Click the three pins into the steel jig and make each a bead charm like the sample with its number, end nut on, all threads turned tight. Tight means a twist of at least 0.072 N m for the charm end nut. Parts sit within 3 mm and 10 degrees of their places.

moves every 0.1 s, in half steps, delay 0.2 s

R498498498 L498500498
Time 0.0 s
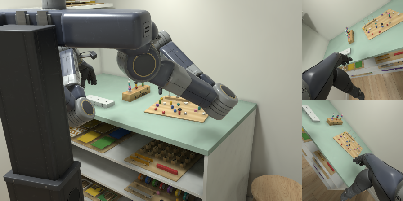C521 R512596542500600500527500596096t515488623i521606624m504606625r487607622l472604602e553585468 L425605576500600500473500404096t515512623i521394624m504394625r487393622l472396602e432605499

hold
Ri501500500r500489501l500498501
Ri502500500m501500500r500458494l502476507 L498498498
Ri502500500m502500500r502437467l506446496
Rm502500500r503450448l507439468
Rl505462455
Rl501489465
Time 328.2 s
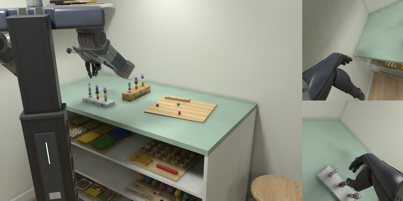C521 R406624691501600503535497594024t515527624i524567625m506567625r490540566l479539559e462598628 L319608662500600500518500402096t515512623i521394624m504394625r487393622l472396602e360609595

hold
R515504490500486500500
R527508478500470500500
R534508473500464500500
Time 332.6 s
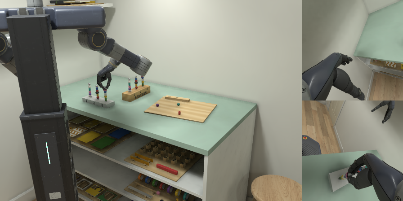C521 R426639676501600500400501497007t515535624i523556625m507558625r490540558l479540552e485591615 L319608662500600500518500402096t515512623i521394624m504394625r487393622l472396602e360609595

R497500496500602500500
R497500496500602500500
R497500496500602500500t502509497r499501499
R498500498502604500500
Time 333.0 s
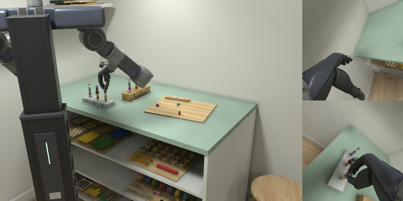C521 R426639676500600500427501568007t515535624i523556625m507558625r490541557l478542551e486600597 L319608662500600500518500402096t515512623i521394624m504394625r487393622l472396602e360608595

R500500498500604500500
R500500498500604498500
R500500498500604498500e431528541
R499500496500600498500t501507498i500496499m499496498r500501500
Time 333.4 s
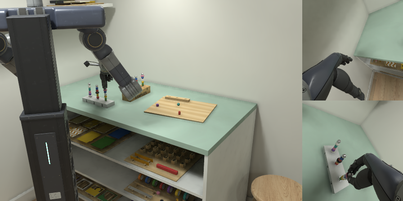C521 R426639676499600500497499600007t515535624i523557625m507558625r490542556l478542551e473613589 L319608662500600500518500402096t515512623i521394624m504394625r487393622l472396602e360608595

R501500496498588498500t500502499i500499499m500499499
R501500496498564498500t500499500i500501500m500501500r500499500
R499500496500512498500t500498500i499503500m501502500r500499500e498494516
R499498496500458498500t500497500i500504500m500503500
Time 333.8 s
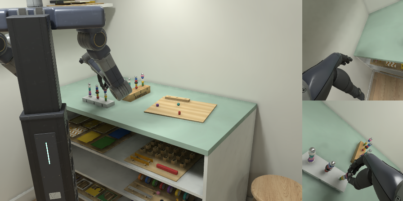C521 R426639677499600501562500578009t515534624i524557625m506558625r490543556l478542551e460617599 L319608662500600500518500402096t515512623i521394624m504394625r487393622l472396602e360609595

R501498496498422498500t500496500i500504500m500504500e536502446
R501500496498404498500i500503500
R501500496500398500500t500499500i500504500m500503500r500499504l500499501e562480456
R500498498500396500500l501498505
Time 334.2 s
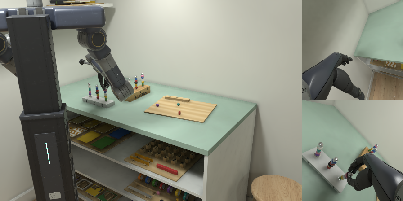C521 R426639676500600500530500595016t515530624i524561625m507562625r490542556l478542551e463617595 L319608662500600500518500402096t515512623i521394624m504394625r487393622l472396602e360609595

R500498498500396500500t500500501r500499507l500499504
R500500498500396502500l500499503
R500500498498396502500t500499500r500500504l500500502
R500498500498396500500r500500502
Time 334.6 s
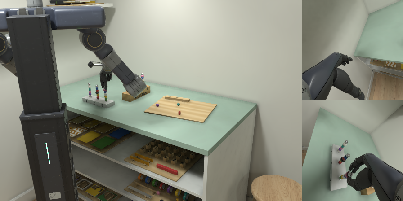C521 R426639676501600500463500593020t515530624i524564625m507564625r490540561l478540555e478610590 L319608662500600500518500402096t515512623i521394624m504394625r487393622l472396602e360609596

R500496500500396502500r500500502l501500502
R498496500500398502500
R496496501500398502500l500500502
R496496499500396500500
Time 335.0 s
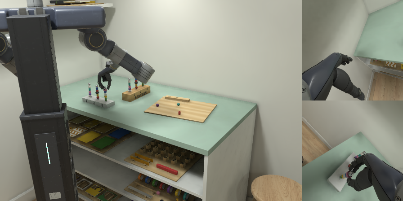C521 R427639676501600500404501529021t515529624i524564625m507565625r490540566l479540557e488596602 L319608662500600500518500402096t515512623i521394624m504394625r487393622l472396602e360609596

R496496499500396500500e460450599
R496498499500398500500t500503500i500496500m500496500l501499501
R498498498500398500500t500504500i500495500m500495500
R498498498500400500500i500495500e436456576
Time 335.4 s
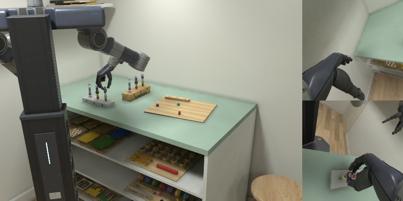C521 R426639677500600501412501452021t515529624i524564625m507564625r490540566l478540559e483587622 L319608662500600500518500402096t515512623i521394624m504394625r487393622l472396602e360609595

R498498498500414498500t500503500i500495500m500495500
R498498498500432498500t500503500i500495500m500495500
R498498498500460500500t500503500i500495500m500495500
Rt500501500i500499500m500499500
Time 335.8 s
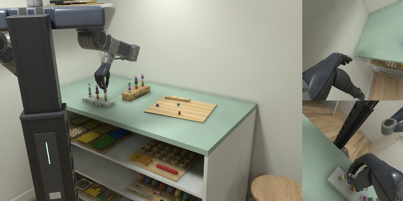C521 R426639677500600500463500407011t515533624i524558626m507558625r490540566l479539560e470578637 L319608662500600500518500402096t515512623i521394624m504394625r487393622l472396602e360608595

Rt501505499i499498499m499499499r500500499l500500499
Rt501510497i499496498m499497498r500500497l500500497
R500498498500506498500t501512496i499495497m499495497l501500497
R500498498500528498500r500500497
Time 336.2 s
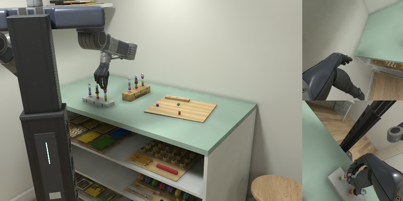C521 R426639677500600500474500403009t515533624i524557626m506557625r490540566l479539559e467577640 L319608662500600500518500402096t515512623i521394624m504394625r487393622l472396602e360608595

R497498496502556500500i499493498m500495498r500500497l501501497e533516475
R499498496502580500500
R499498496500596500500r500500497l500500498e558534439
R499498496500602502500i498493498m500495498r500500497l500500498
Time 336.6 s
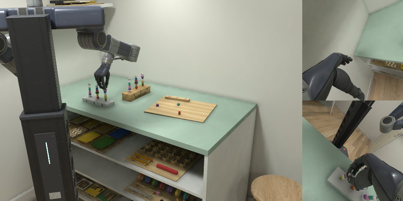C521 R426639677501600501447501415006t515535624i524557625m506556625r490540562l479539555e471579637 L319609662500600500518500402096t515512623i521394624m504394625r487393622l472396602e360609595

R500498498502602502500
R498500498502602500500e543542411
R498500498500602500500r500501498l500501499
R499500496500602500500
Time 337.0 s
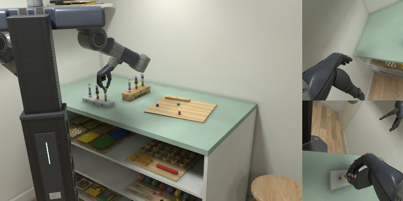C521 R426639677501600500403501477006t515535624i524556626m506556625r490540559l479540553e483588620 L319608662500600500518500402096t515512623i521394624m504394625r487393622l472396602e360609595

R499500496502604500500e510538418
R497500496502604500500r499501499l500501499
R497500496500602502500
R498500498500602502500
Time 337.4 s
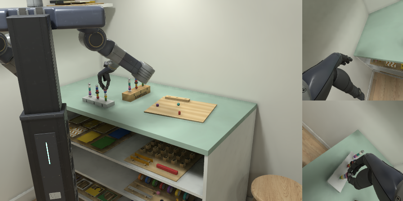C521 R426639677501600500415501553006t514534624i524556626m506556625r490541557l479541552e488596601 L319608662500600500518500402096t515512623i521394624m504394625r487393622l472396602e360608595

R500500498500602500500t502511497r500502499
R500500498500604498500
R500500498500604498500
R502500498500604498500e425534537
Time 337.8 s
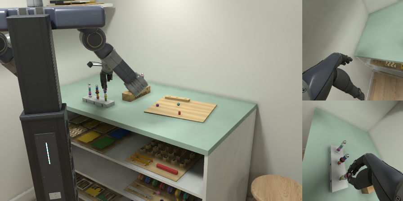C521 R426639677499600500477500597006t514534624i524556626m506556625r490542556l478541551e479608591 L319608662500600500518500402096t515512623i521394624m504394625r487393622l472396602e360608595

R501500496500602498500t501508498i499495499m500496499
R499500496500588498500t500503499i500498499m500499499e455500565
R499500494498564498500t500499500i500501500m500501500
R501500496498512498500t500498500i500503500m500502500
